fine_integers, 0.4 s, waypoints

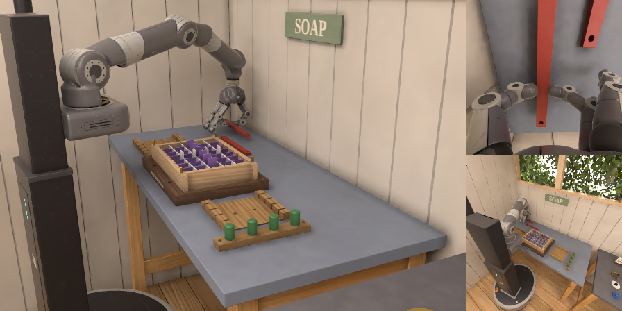R 745 255 29, -4 0 -100, -98 17 4, 16, tips 0 -23 157, 30 107 170, 0 16 159, -30 107 170. Base. Camera -375 -1496 575, 51 80 -31, 84 -54 -2
74451,25491,2858,20058,-23794,-424,1613,0,-2344,15712,3034,10727,17036,0,1599,15909,-3034,10745,17001,0,0,0

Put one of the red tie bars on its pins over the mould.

69654,21711,11045,17103,-25988,-453,186,0,-1500,15347,3034,10083,17397,0,237,15266,-3034,10368,17220,1,0,1
